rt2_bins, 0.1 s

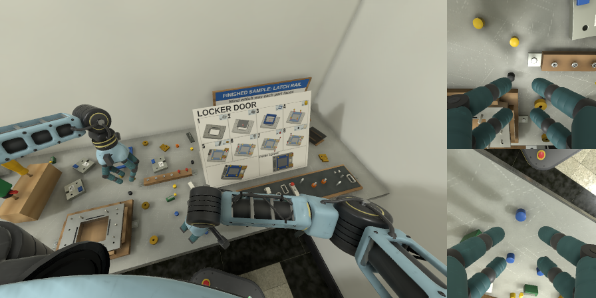R 269 129 53, 11 17 -98, -86 51 0, 33, tips 18 -25 131, 19 25 131, -19 25 131, -19 -25 131. L 345 421 88, -18 -11 -98, 49 -87 1, 20, tips 19 18 131, 19 -18 131, -19 -17 131, -19 18 131. Base. Camera 127 22 612, 61 16 -77, 25 -97 0

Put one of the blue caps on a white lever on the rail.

0 128 128 122 128 128 128 197 128 133 128 128 123 128 128 124 128 128 132 128 128 128 128 128 128 128 189 128 134 128 128 122 128 128 122 129 128 134 128 128 128 128
